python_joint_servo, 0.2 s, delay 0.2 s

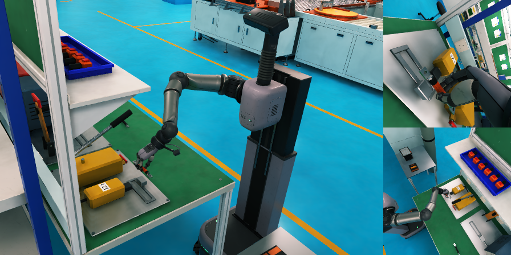R joints 101 30 60 88 53 59 -107, 617 -108 94, 7 -24 -97, 100 -1 7, 10, tips 12 27 105, 20 49 106, 6 50 105, -8 36 47. Torso joints 766. Camera 1219 910 956, -56 -67 -49, -79 61 7
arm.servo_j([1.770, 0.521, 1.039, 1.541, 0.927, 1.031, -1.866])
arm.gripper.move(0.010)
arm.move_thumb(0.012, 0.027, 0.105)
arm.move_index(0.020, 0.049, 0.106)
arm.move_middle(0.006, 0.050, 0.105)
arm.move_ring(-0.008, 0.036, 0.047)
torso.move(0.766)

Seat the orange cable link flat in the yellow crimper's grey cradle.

arm.servo_j([1.640, 0.296, 1.065, 1.223, 0.957, 0.980, -1.893])
arm.gripper.move(0.000)
arm.move_thumb(0.014, 0.041, 0.101)
arm.move_index(0.019, 0.042, 0.104)
arm.move_middle(0.005, 0.045, 0.103)
